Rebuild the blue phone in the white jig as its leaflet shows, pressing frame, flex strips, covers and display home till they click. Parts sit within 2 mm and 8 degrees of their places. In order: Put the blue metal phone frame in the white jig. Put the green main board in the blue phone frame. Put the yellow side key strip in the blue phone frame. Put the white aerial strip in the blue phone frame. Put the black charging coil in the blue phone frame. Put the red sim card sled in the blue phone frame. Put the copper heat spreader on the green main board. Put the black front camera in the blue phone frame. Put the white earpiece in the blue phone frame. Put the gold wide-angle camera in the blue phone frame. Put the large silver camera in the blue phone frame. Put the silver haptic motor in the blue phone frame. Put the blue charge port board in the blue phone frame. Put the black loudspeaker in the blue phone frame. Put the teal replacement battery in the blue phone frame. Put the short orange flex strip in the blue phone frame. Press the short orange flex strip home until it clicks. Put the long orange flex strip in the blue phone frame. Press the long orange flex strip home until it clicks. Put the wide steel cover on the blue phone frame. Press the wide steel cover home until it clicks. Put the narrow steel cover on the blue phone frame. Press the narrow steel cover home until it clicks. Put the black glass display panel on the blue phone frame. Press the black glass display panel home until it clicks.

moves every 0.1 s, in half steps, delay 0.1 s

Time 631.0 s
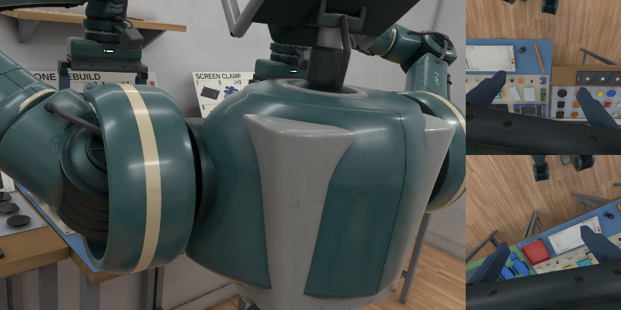C518 R528553450500600500413500452110e599510466 L449549428499600500412499452110e408507367

hold
B500499500
B501497501
B503493502
B504489504
B505486505
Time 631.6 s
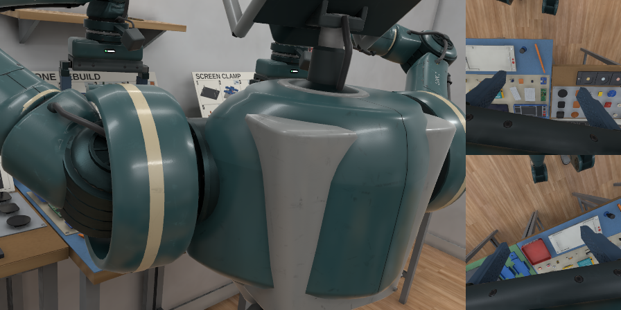C518 R528553451501600500413500451110e601510469 L450549429499600500413499451110e410507368

B506483506
B508480506
B509477507
B510474509
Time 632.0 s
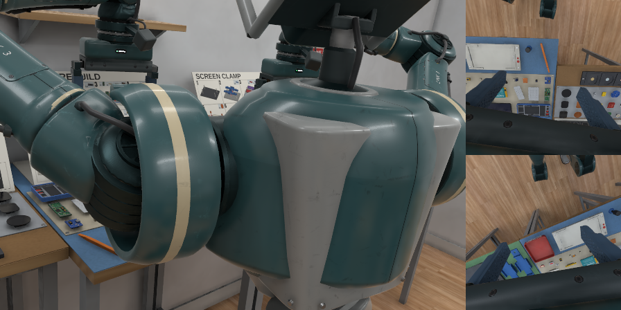C518 R532553457501600500414500450110e604510477 L454549434499600500414499450110e415507373

B510471510
B511469510
B512467511
B514465512
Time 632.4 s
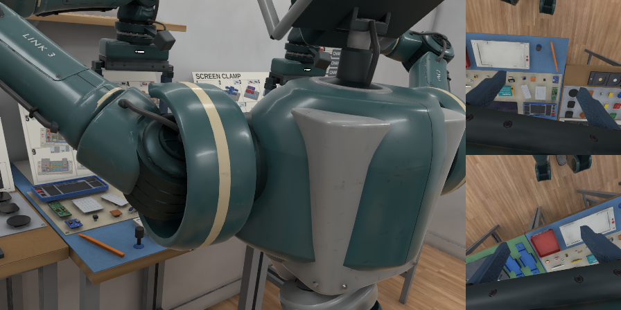C518 R538553467500600500415500447110e610510489 L461549442499600500415499447110e424507380

B514463512
B514462512
B514461513
B515460514
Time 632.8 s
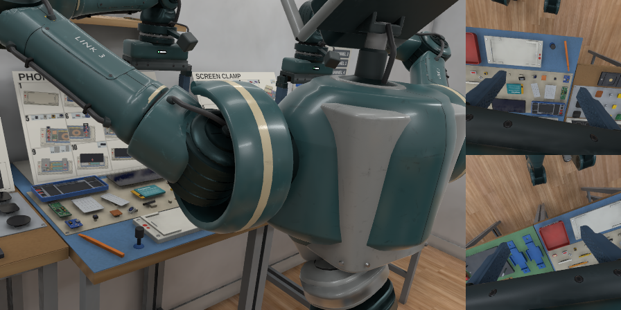C518 R545553480500600500417500444110e616510505 L469549452499600500417499444110e434507389

B515460513
B515460513
B515460513
B515461513
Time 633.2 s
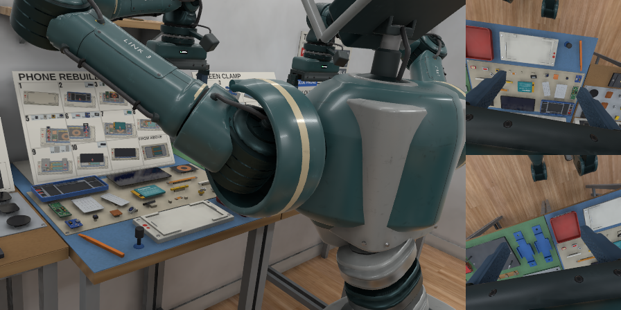C518 R552553495501600500419500441110e622510522 L477549464499600500419499441110e445507399

B515462513
B514463513
B514464512
B513465511
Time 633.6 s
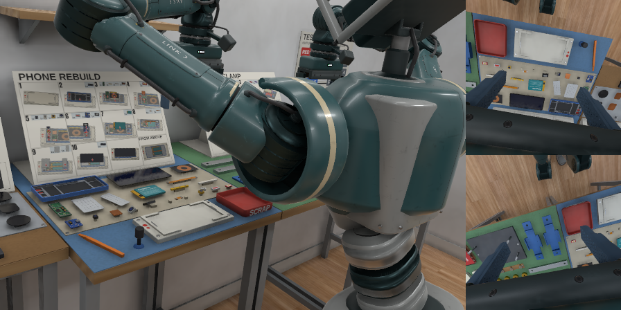C518 R558553509501600500422500438110e627510539 L484549475499600500422499438110e455507409

B512467511
B511470510
B510473509
B509475508
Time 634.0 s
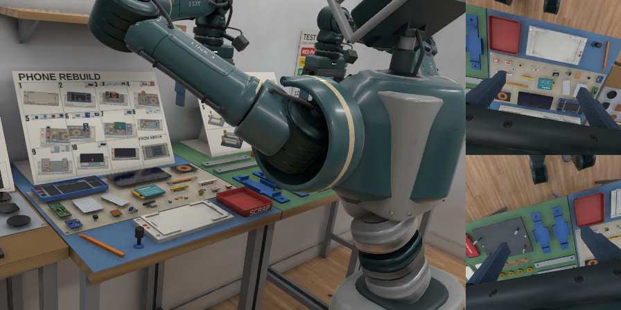C518 R563553521500600500424500436110e631510552 L490549484499600499423499436110e462507417

B508478508
B507481506
B506484505
B505488504
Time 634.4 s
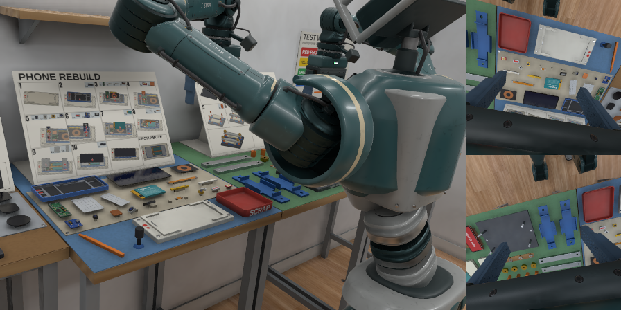C518 R566553528501600500425500434110e633510561 L494549491499600499425499434110e467507423

B503491503
B502494502
hold
hold
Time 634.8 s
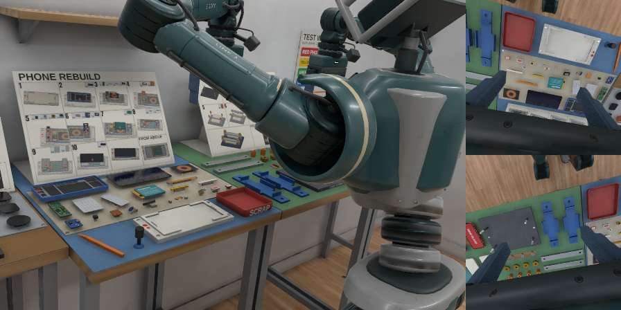C518 R567553532500600500425500433110e633510564 L495549493499600499425499433110e469507424

hold
hold
hold
R504500502 L482514501500492500479
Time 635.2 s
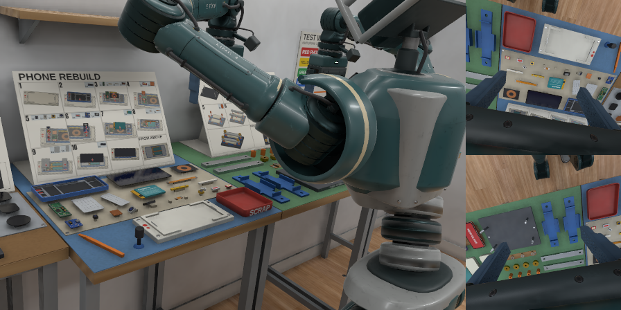C518 R567553531501600500425500433110e633510564 L495549493499600499425499433110e468507424

R506500504 L460530501500482500500
R509500511 L436546501500468500500
R515500515 L422556500500458500500
R523500520 L416560500500452500500
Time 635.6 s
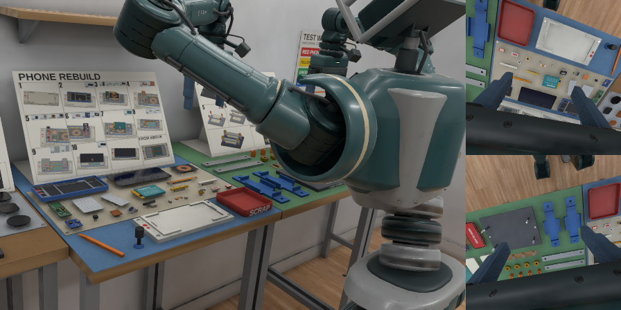C518 R568553533500600500425500433110e636512564 L485556493500600499438499422089e466512421

R524500522 L414562502500452500500
R528500524 L412562502500452500500e491524489
R530500526 L412562502500452502500
R532500526 L414562500502452502500
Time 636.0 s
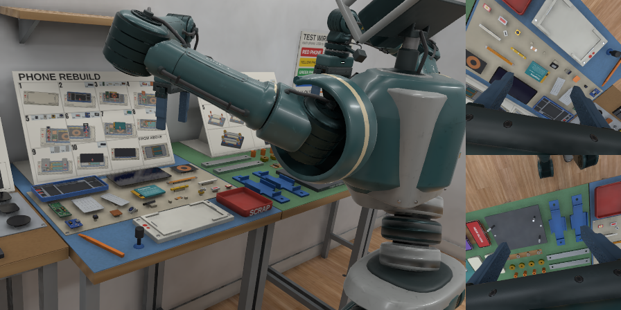C518 R574553538500600500425500433110e643515564 L467570494500600499469499405089e463518419

R532500528 L414562502502452502500
R532500528 L412562502500452500500
R530500528 L412562502500452500500
R528500526 L412562502500452502500
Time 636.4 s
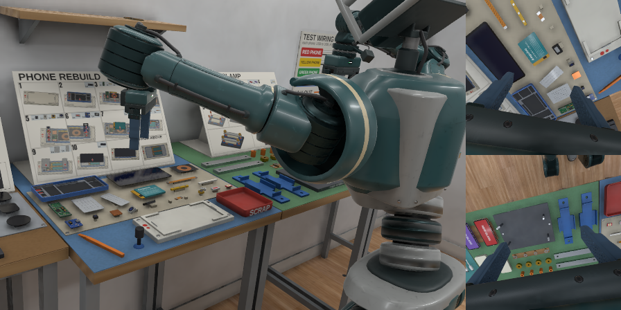C518 R581553544500600500425500433110e651520563 L448583494501600499504499400089e462524421

R526500522 L412562502502452502500
R523500520e527510492 L414562502502452500500
R519500515e521504491 L414562502500452500500
R513500511 L415560504500452502500
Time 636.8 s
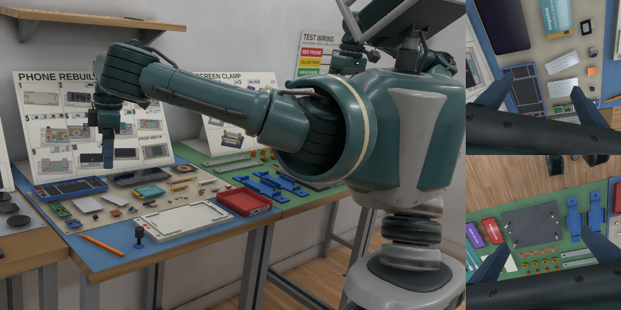C518 R586553548500600500426500433110e656522561 L430596494501600499539499408089e461531428

R507500509 L419558504502454502500
R504500504 L436546501502464502500
L456532503502476500500
L478516504500488500500
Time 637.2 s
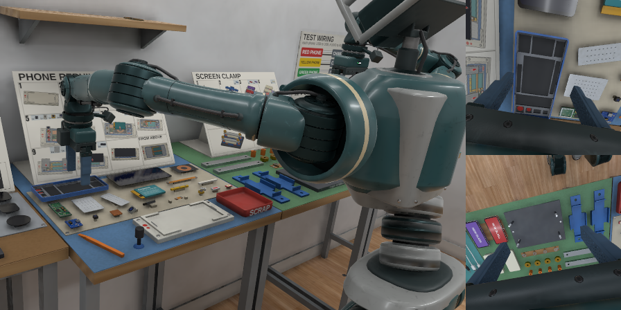C518 R587553550500600500426500433110e657523561 L415607494501600500564499423089e462540438

L492504503500496502500
hold
L500498500
L500502500
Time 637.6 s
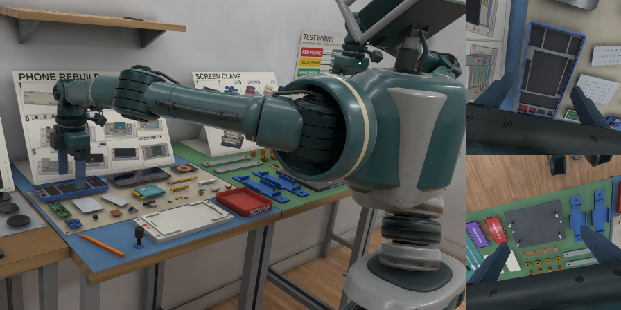C518 R587553549500600500425500433110e657523561 L413608494500600500567500425089e463540439

L500512498
L500520498
L500524496
L500522498
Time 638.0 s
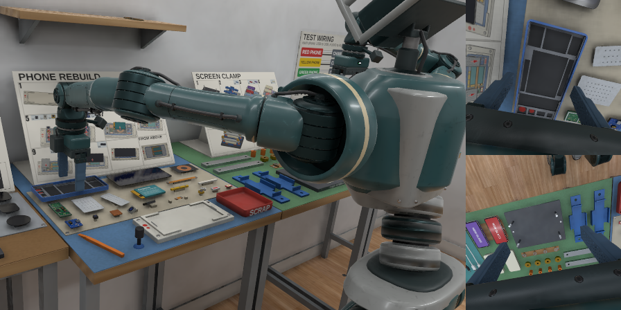C518 R587553549500600500425500433110e657523561 L413611494500600500567500425089e463542439

L500514498
hold
hold
L500500500500500498479
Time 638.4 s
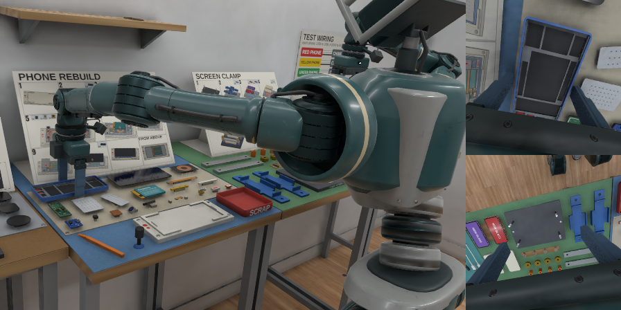C518 R587553549500600500425500433110e657523561 L413613493500600500567500425089e463543439

hold
hold
hold
L500498500
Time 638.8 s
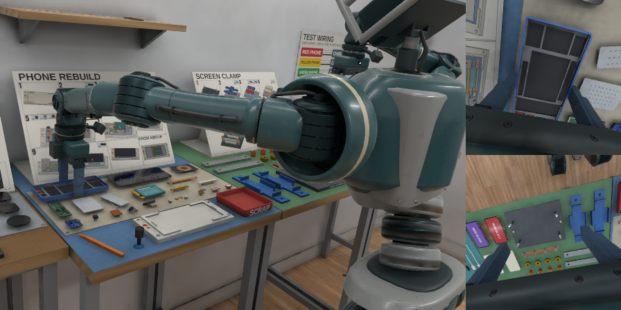C518 R587553549500600500425500433110e657523561 L413613493501600500567499425079e463543440

L500488500
L502478500
L518478495
L539484487
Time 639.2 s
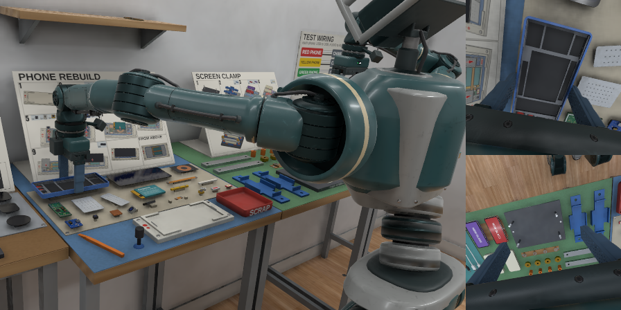C518 R587553550500600500425500433110e657523561 L414610493501600500567500425079e462541437

L568490479e487464431
L588494472e492462419
L600498469
L603500467
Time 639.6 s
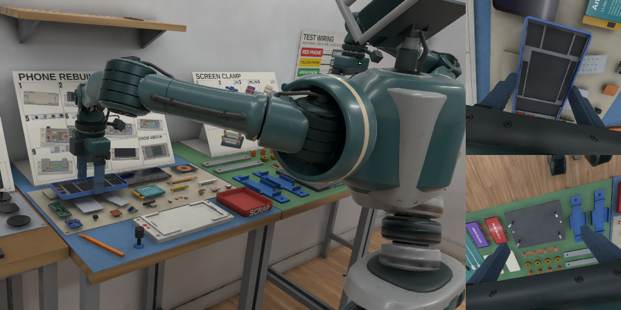C518 R587553549500600500425500433110e657523561 L431609488500600500567500425079e460534422

L603500467
L603500467
L602498469500500498500
L600500469
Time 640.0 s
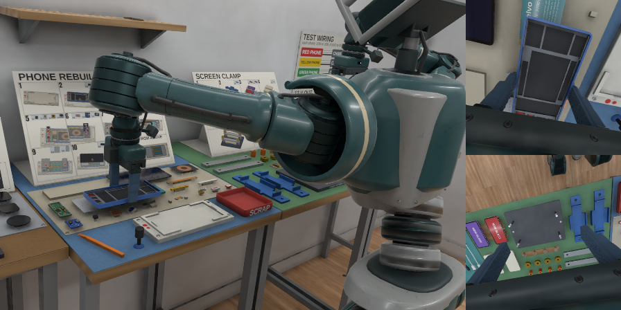C518 R587553549500600500425500433110e657523561 L452609481500600500567500425079e461532410

L600500469e504494466
L601500467e504494474
L601498467e503494480
L595498469e503494486
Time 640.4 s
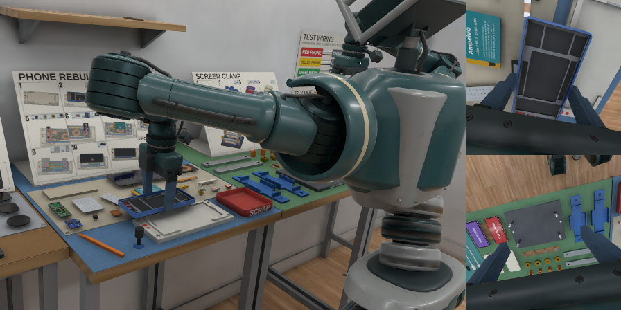C518 R587553549500600500425500433110e657522561 L473609474499600500567501425079e461531404

L580500476
L559500482
L533504490
L510506497
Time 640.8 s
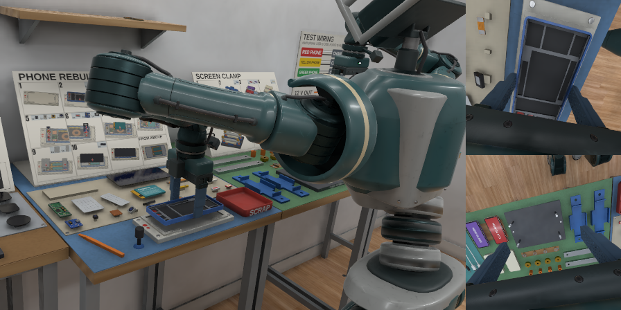C518 R587553549500600500425500433110e657523561 L486609470499600500567501425079e462531403

L500506500500500498500
hold
hold
hold
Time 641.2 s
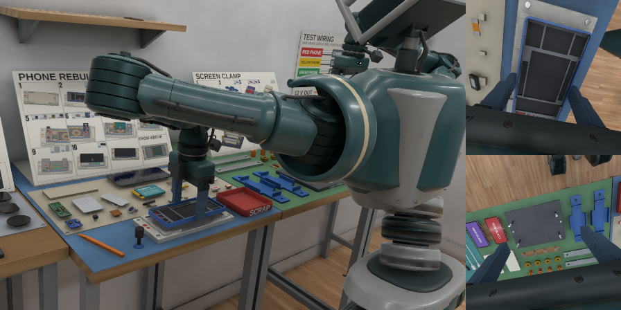C518 R587553549500600500425500433110e657523561 L486610470500600500567500425079e462531403

L496500500
L492502499
L494512500
L498520500
L500516500
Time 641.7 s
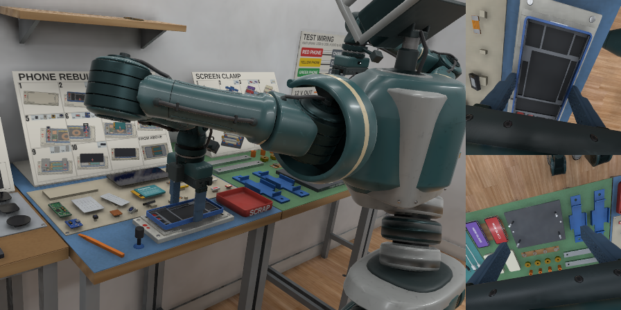C518 R587553549500600500425500433110e657523561 L485612470500600500567500425079e461532403

hold
hold
L500504500
L500510500
L500516500
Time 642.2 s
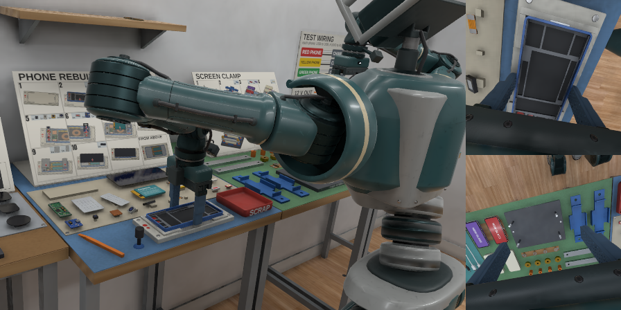C518 R587553549500600500425500433110e657523561 L485613470499600500567500425079e461532404

L500520500
L500522500
hold
hold
L500512500
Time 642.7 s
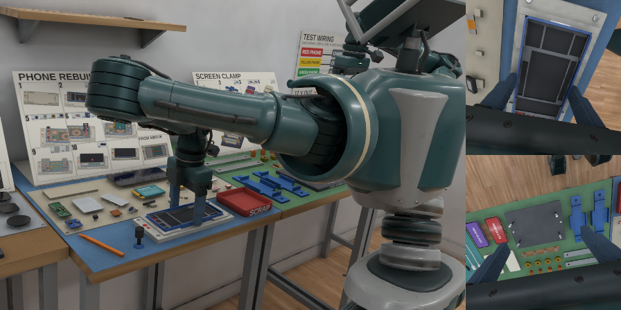C518 R588553549500600500426500433110e657523561 L485613470499600500567500425079e461533404

L500504500
L500500500
L500498500500500500510
L500498500500500500506
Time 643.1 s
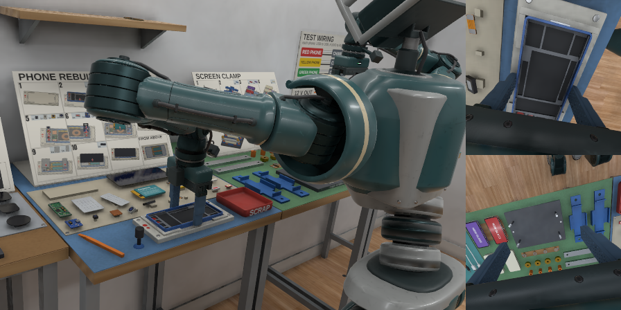C518 R587553549500600500425500433110e657523561 L485613470499600500567500425083e461533404

hold
hold
hold
hold
L500490500
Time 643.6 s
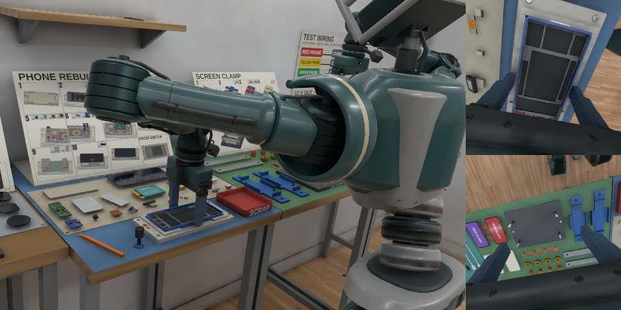C518 R587553549500600500425500433110e657523561 L485613470499600500567500425085e461533404

L496480500500500500460
L476478498500502500460
L452486497500510500460
L422494494502536500460
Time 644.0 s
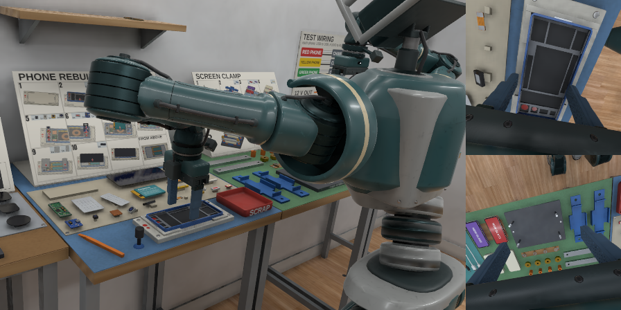C518 R587553549500600500425500433110e657523561 L480609470500600500564500424066e462532400

L400498495502562502500e506500472
L390500492500574502500
L388500492500578502500
L388502492500580502500
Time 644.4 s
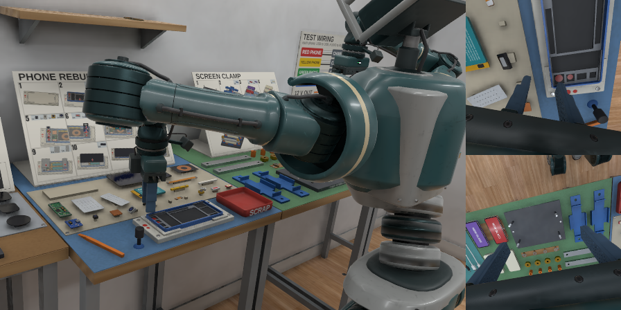C518 R587553549500600500425500433110e657522561 L458609468500600500521500402035e463533396

L386500494500580502500
L386502492500580502500
L386500492500580502500
L388500492500580504500
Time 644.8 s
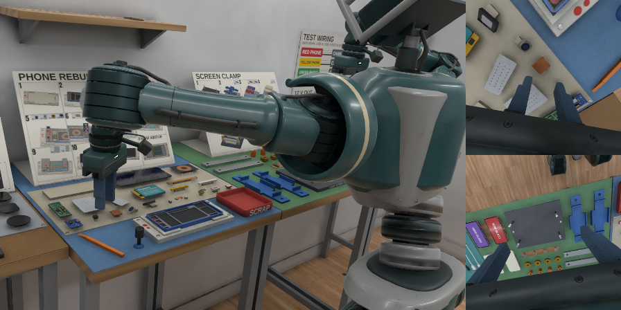C518 R587553549500600500425500433110e657522561 L434609466501600500464501407035e462534399

L396500494500578504500e491502543
L418508494498562502500e493504542
L444512496498542502500e496506532
L474510498500522502500
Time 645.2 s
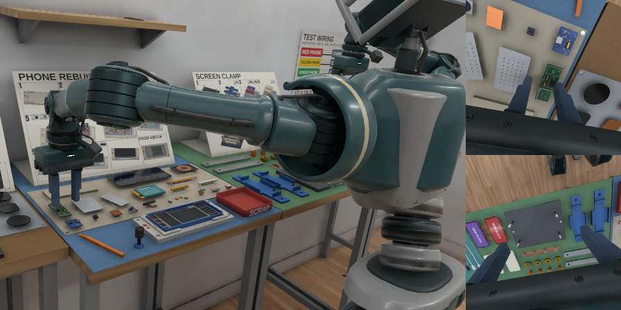C518 R587553550500600500425500433110e657523561 L417610465501600500427500431035e460536407

L492504499
hold
L500500500
L500502500
L500514500
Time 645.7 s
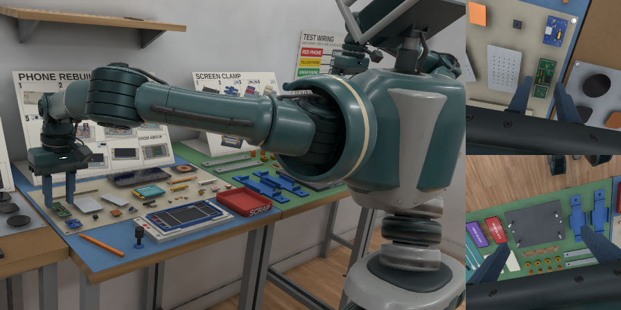C518 R587553549500600500425500433110e657523561 L416611465500600500425500434035e460536408

L502524500498500500500
L502520500
hold
hold
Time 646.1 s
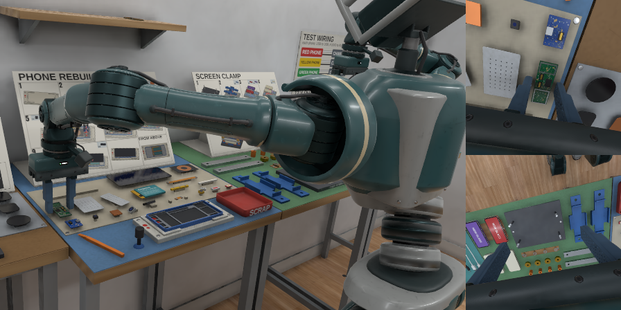C518 R587553550500600500425500433110e657523561 L416614465500600499425500434035e460537409

hold
L500500500500500500488
hold
hold
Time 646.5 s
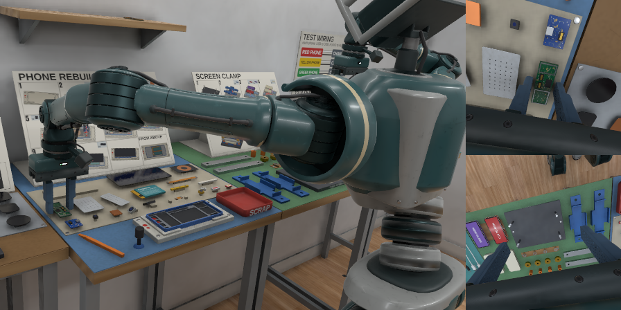C518 R587553549500600500425500433110e657523561 L416614465500600499425499434025e460537409

hold
L500494500
L500484500500500500497
L512478501
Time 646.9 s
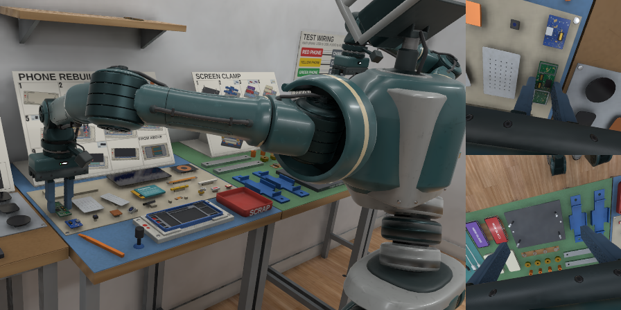C518 R587553549500600500425500433110e657523561 L416613465500600499425499434025e460537408

L532474498
L562480499
L590490497
L611498496
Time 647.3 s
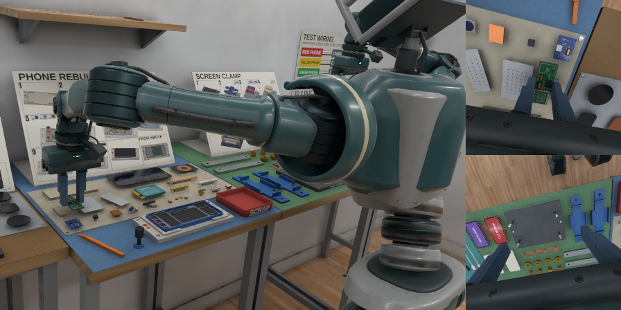C518 R587553549500600500425500433110e657523561 L428609465499600499425499434025e462534401

L617500494
L619500497e511496465
L619500497500500498500e508496475
L619500497
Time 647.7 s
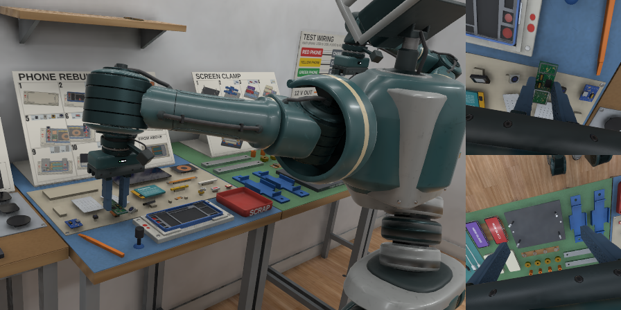C518 R587553549500600500425500433110e657523561 L453609464499600499425499434025e464534393

L617500494
L603502495
L582504498
L554508498
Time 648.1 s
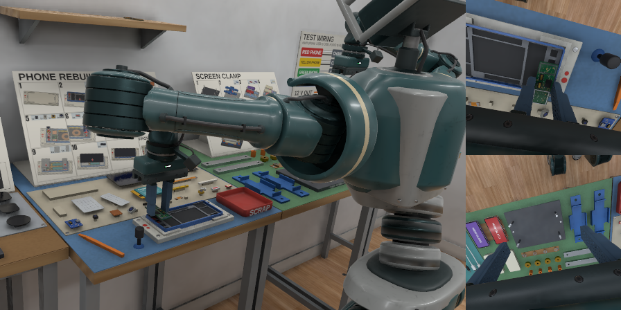C518 R587553549500600500425500433110e657523561 L474609463499600499425498434025e464535392

L524510500
L504508500500500498500
L500504500
hold
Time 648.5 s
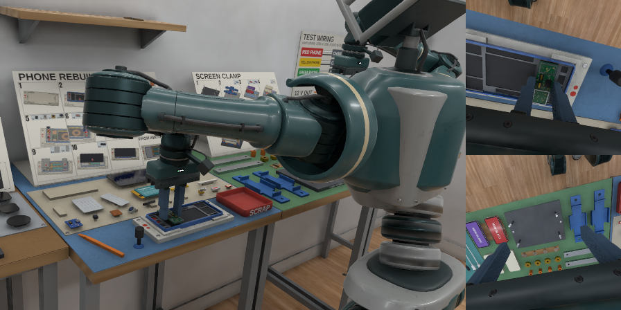C518 R587553549500600500425500433110e657523561 L477611463499600499425499434025e464535393

hold
hold
L498500500
hold
L498500500
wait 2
L500508500
L500514500
